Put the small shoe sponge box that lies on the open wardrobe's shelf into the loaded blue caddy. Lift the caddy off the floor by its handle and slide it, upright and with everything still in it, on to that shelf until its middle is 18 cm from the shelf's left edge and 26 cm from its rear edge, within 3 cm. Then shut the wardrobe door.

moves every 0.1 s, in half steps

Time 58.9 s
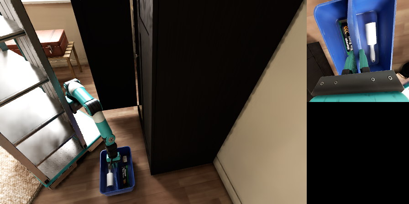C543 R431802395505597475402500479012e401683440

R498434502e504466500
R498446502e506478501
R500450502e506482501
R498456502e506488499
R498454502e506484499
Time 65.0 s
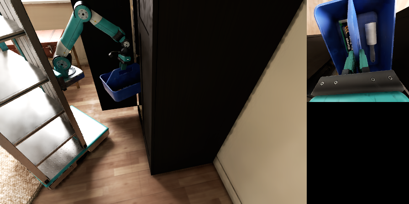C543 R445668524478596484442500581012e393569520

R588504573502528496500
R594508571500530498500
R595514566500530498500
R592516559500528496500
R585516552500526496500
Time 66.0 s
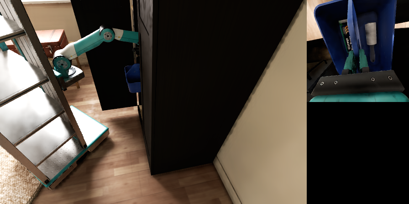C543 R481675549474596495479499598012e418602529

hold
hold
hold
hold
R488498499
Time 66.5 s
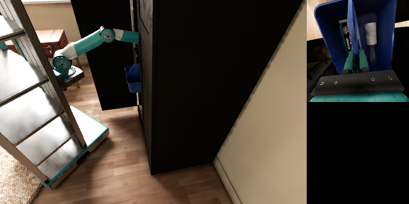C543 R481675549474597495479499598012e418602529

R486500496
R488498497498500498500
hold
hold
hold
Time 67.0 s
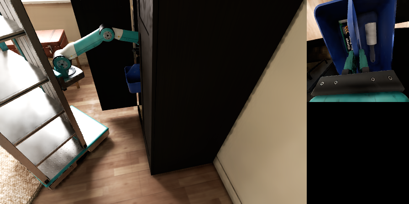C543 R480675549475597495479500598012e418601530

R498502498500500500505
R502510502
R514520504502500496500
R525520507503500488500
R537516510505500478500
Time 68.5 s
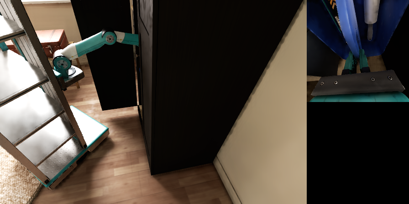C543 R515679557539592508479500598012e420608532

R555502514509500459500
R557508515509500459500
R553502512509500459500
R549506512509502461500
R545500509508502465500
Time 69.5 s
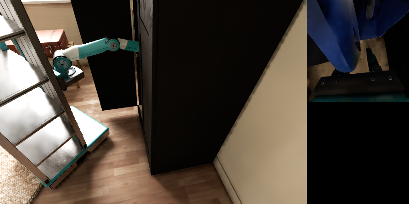C543 R536678561577562516479500598044e423619533

hold
hold
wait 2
R494500501
hold
hold
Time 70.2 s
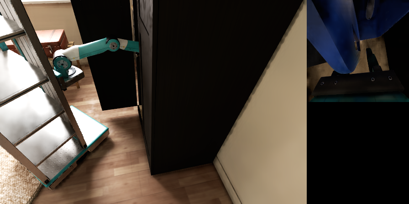C543 R536679562577562517479500598044e424620533

hold
R476496495498500504500
R457490491493500511500
R425478485486498518500
R400474478479498526500
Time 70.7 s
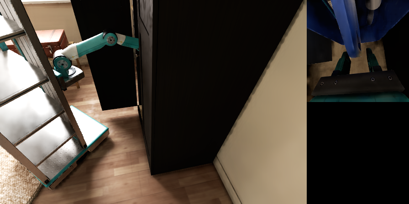C543 R526676559570570513478505597044e420610533

R378464472476498529500
R374464471476496529500
R371458469477496527500
R371458467477498525500
R375456467477498522500
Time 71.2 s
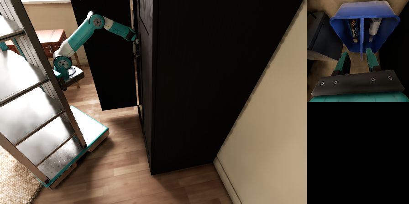C543 R495665551552585498472519594044e404582532

R375452465478498518500
R377452465478498516500
R375450463476498515500
R377450463476496513500
R377448463477496511500
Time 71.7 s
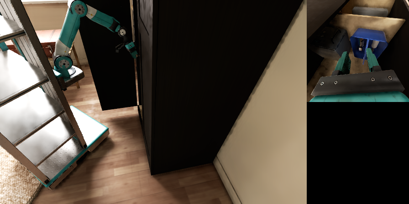C543 R466653542543589484467532589044e382564528

R379448464477498509500
R377448463477498509500
R379450466479496508500
R379450468479496506500
R375448469479496506500
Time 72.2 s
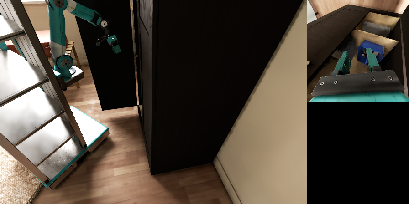C543 R433638531539586468461547579044e358554518

R376454473481496506500
R374458477483492506500
R373464485485490508500
R378472496487486511500
R379480502488480513500
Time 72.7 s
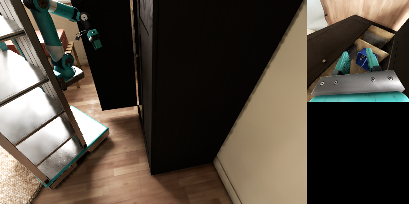C543 R405629525538584461452554570044e341552500

R382488510488476513500
R386494515490474513500
R393502522490472513500
R396506526488470513500
R399512535485466510500
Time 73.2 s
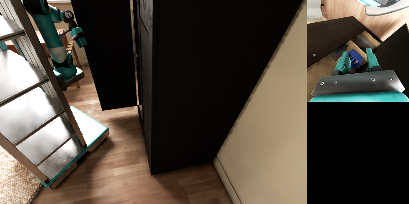C543 R375627529540584464431554548044e346553490

R405518541483466508500
R408526548479468506500
R411534554479470506500
R416544563477472503500
R419554571478474501500
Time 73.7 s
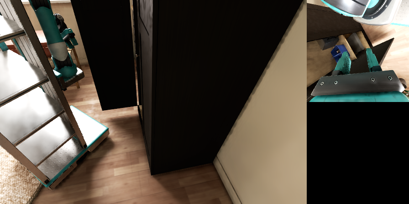C543 R353635542549578461420558516044e341552508

R428568578480478502500
R438578583484482502500
R452590587486486500500
R464594584490488497500
R478602584493492495500
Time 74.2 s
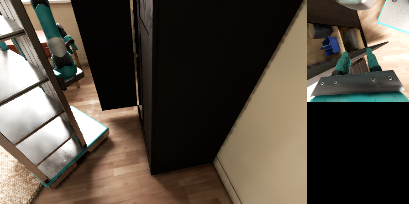C543 R340657563556571458420561496044e321562540

R491604577496496496500
R508610571498498496500
R519608563503498494500
R534610552505502493500
R543608541505504491500
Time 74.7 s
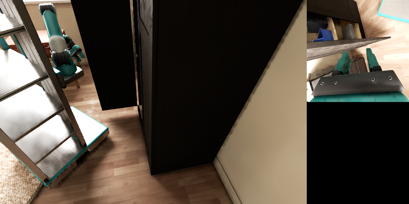C543 R344686582561567457425565495044e314583565

R553606528505504491500
R549602528505504491500
R540578519505504493500
R527552509505504495500
R514528504
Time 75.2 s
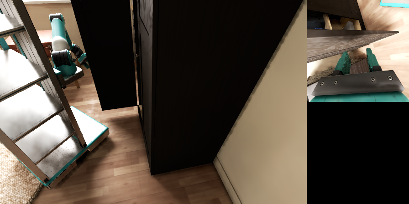C543 R354705587563563456429571500044e316603580

hold
hold
hold
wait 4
R510520499500500498500
R526542501503504494500
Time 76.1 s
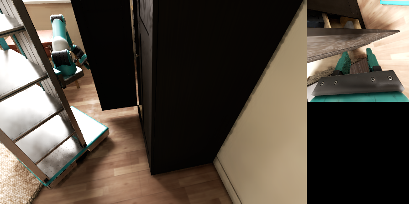C543 R356708587564563456430571500044e317605581

R546568503505506493500
R558584505505508491500
R562590501505510491500
R559582497507510491500
R551568494509508491500
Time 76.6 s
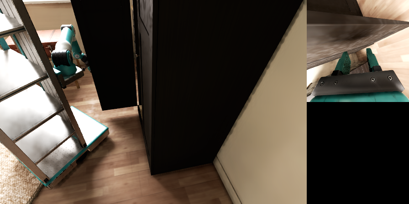C543 R371728588565560454436576509044e326625589

R539554493507506493500
R525536489
R514520486500502498500
R507506479498502498500
R503502474
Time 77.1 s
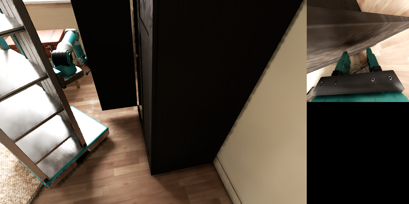C543 R376735584566558452439578512044e330634591

R503500470496500500500
R503500472496500500500
R503500470494502499500
R506502466
R509502461494502499500
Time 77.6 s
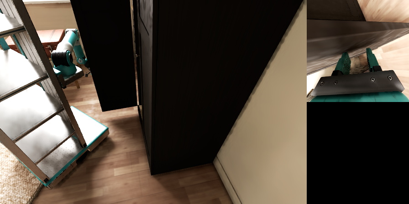C543 R378735577565557450439579510044e331634591

R512500453494502497500
R517500442492502497500
R522500430490504499500
R529500425488504499500
R536500418488504497500
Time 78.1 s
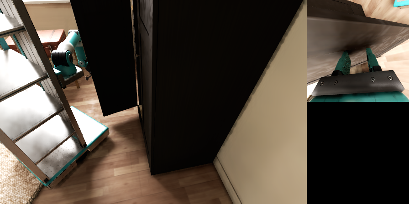C543 R384735560565551443441581504044e336636592

R542500416490504497500
R548500419490504499500
R553500422492504499500
R557500424492502497500
R561500429492502497500
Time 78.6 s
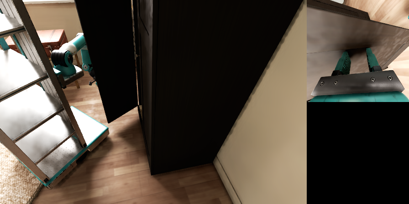C543 R398735540564545438442582500044e351642592

R566500431494502497500
R570500438496502498500
R573500442496502496500
R579500447496500496500
R580500451
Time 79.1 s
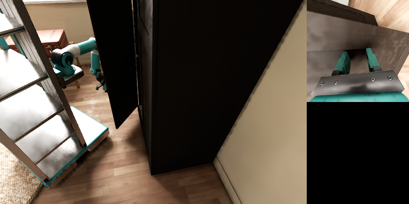C543 R417735525564541435444583497044e376648585

R584500457498500496500
R587498462499498494500
R590498468
R592498474501496494500
R589498480501496494500
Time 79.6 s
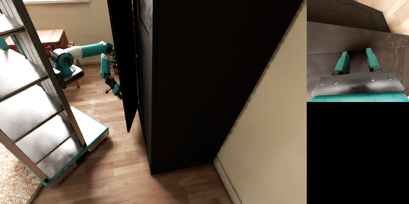C543 R440735516566539436447585496044e400650570

R584498486501496494500
R577498495503496492500
R570498502503494492500
R560496507501494494500
R551494508
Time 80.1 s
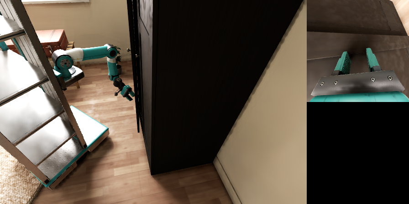C543 R459735513570538439450587496044e410650560

R541496511500496496500
R531496514501496494500
R521498507500496496500
R514500502
R506500501
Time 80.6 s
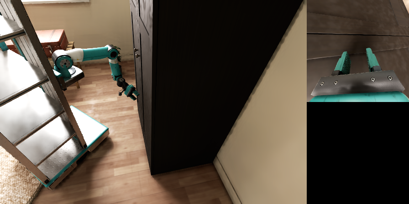C543 R467735515572536441452588495044e412651557

hold
hold
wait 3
R496502502
R496502504
hold
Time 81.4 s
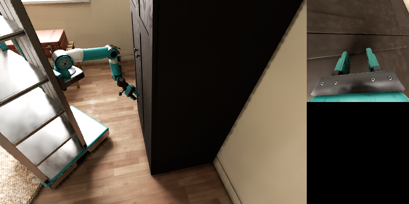C543 R466735515572536441453588495044e412651557

hold
hold
R484502498500502500503
R468502498500502502521
R444502499498504504500
R424500499497506506523
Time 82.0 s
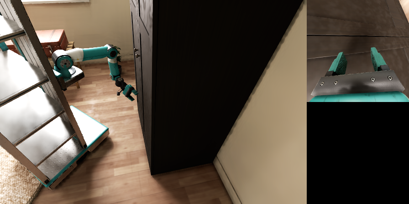C543 R461735515571536440451587495065e410650560

R411502502497506506500
R415502504497506506508
R435504506
R455502505500504502500
R475502503
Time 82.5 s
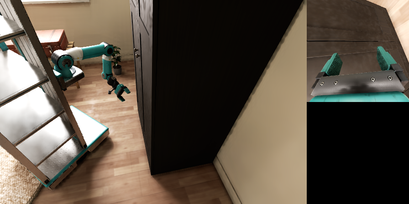C543 R443735516568538437448585496093e401651570

hold
hold
hold
hold
hold
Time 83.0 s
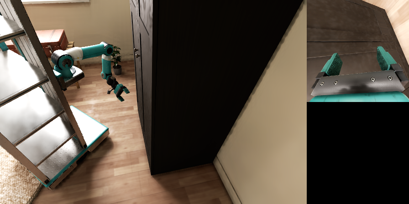C543 R442735516567538436448585496093e400650570

hold
hold
hold
hold
hold
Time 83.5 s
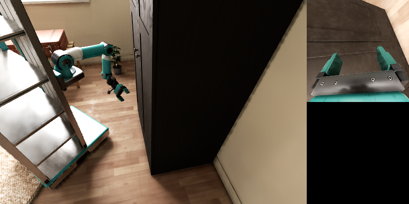C543 R442735516567538436448585496093e400650570

done
